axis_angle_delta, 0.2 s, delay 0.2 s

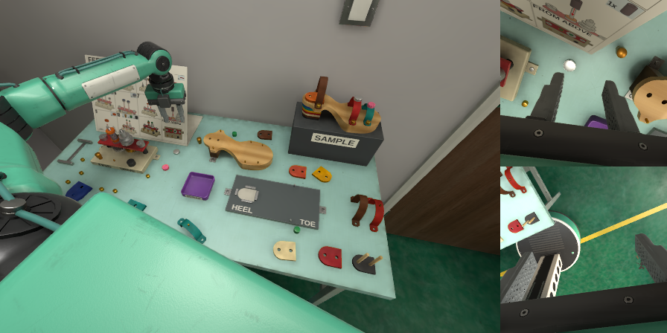R 495 -413 522, 0 0 -100, 0 -100 0, 110. L 549 549 141, 0 0 -100, 51 -86 -1, 44. Base. Head 27 52. Camera 121 35 660, 55 28 -79, 46 -89 0

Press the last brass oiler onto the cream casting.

right position: 0.0 -0.1 -0.1
left position: 4.3 -4.6 -5.4; rotation: -0.05 -0.07 1.00 5.1
base: 0.0 0.0 0.0
head: -0.1 0.0
